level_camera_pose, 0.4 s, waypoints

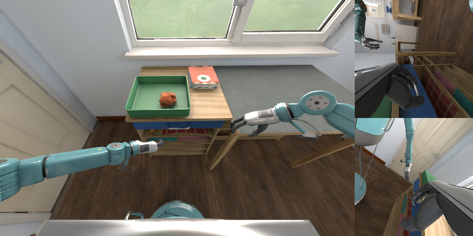R 270 421 258, -10 99 2, -96 -10 25, 56, tips 15 11 124, 21 82 125, 4 82 126. L -125 600 302, 9 72 68, -100 9 3, 31, tips 15 -23 124, 21 -70 125, 4 -70 125. Base. Head 0 52. Camera 1293, 0 78 62, 100 0 0
R567605315490599502404490525056t500500500i500500500m500500500 L469650325509572568400509503031t500500500i500500500m500500500 B500500500 E500500

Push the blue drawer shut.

done
